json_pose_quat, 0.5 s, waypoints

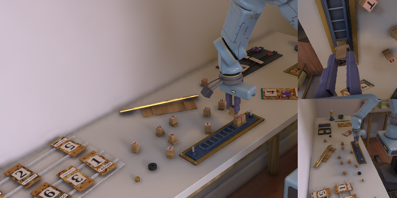R 457 97 86, 1 -1 -100, 100 9 1, 16. Camera -297 951 788, 70 -51 -50, -63 -77 -11
{"arm": {"position": [0.457, 0.097, 0.086], "rotation": [0.005, 0.674, 0.738, 0.001], "gripper": 0.016}}

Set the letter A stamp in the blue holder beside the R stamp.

{"arm": {"position": [0.454, 0.104, 0.077], "rotation": [0.003, 0.707, 0.707, -0.001], "gripper": 0.000}}
